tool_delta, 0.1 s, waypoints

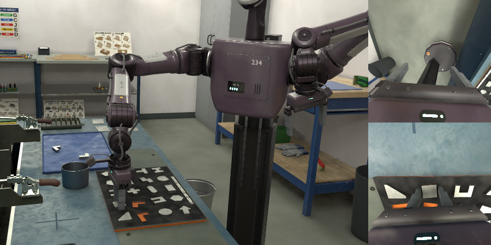R -178 598 1232, 0 100 0, -38 0 92, 44. L 401 340 1296, 17 96 20, -92 23 -32, 110. Base. Camera 621, 1 26 97, 100 -4 0

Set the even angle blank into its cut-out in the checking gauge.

R500501492500500500500 L500500500 B500500500
